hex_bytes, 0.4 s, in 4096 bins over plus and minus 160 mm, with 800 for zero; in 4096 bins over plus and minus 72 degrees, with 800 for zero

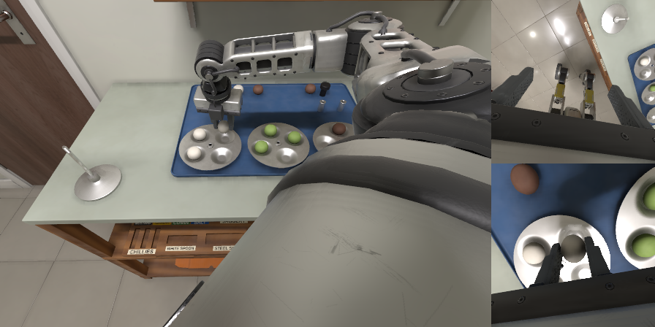R -64 413 465, 2 98 20, 99 0 -14, 34. L -395 46 106, 0 100 0, 63 0 78, 110. Base. Head -51 52. Camera 480, 0 79 62, 100 0 0

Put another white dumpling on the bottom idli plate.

7DC80D8927F28037FEB6C800800800800800800000800800800800800
